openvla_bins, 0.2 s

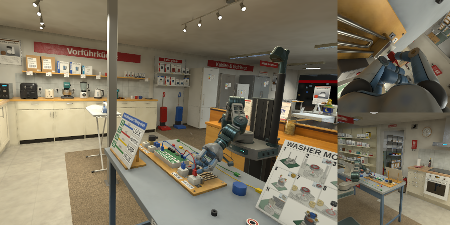R 133 269 898, -71 63 -31, -49 -76 -43, 0, tips 0 24 126, 16 0 155, 0 -18 91, -17 0 155. Base. Camera 467, 5 -99 -15

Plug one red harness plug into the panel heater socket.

127 131 128 128 128 128 0 128 128 128 128 128 128 128 128 128 128 128 128 128 128 128
